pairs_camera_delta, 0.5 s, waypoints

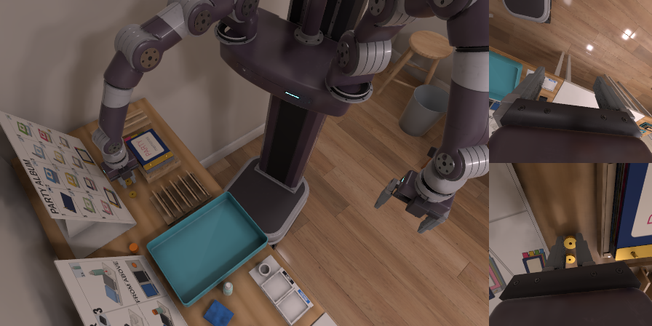R -391 60 1065, -6 55 83, 78 -50 39, 23. L 361 117 732, -5 55 84, 82 50 -27, 94. Base. Camera 1765, 6 -55 -83

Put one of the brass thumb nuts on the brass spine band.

R: position x=+14 y=-31 z=-39 rotation rx=-0.3 ry=-11.1 rz=-12.4 grip=-23 | L: position x=+0 y=+0 z=+0 | base forward=+0 left=+0 turn_left=+0.0
